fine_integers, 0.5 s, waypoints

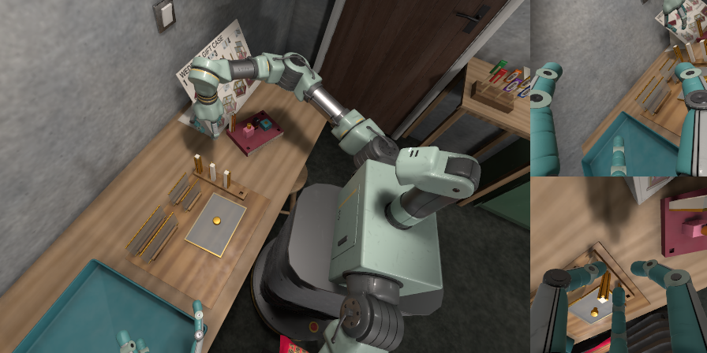R 566 -249 187, -1 0 -100, -98 -20 1, 37, tips 0 -26 147, 23 13 147, -23 13 147. L 458 338 322, 68 -73 -7, -73 -68 -10, 142, tips 0 82 147, 71 -41 147, -71 -41 147. Camera 332 302 928, 1 -50 -86, -96 -24 13
56628,-24933,18684,24242,-19876,-24,3662,0,-2631,14671,2278,1315,14662,-2276,1322,14657,45833,33771,32154,17963,-8881,17481,14210,0,8201,14657,7110,-4104,14653,-7110,-4103,14653

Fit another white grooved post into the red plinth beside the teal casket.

58508,-17046,17107,19773,-24340,35,3661,0,-2641,14670,2300,1358,14663,-2285,1332,14652,45833,33789,32144,17965,-8882,17484,14210,0,8202,14656,7111,-4104,14652,-7111,-4104,14652
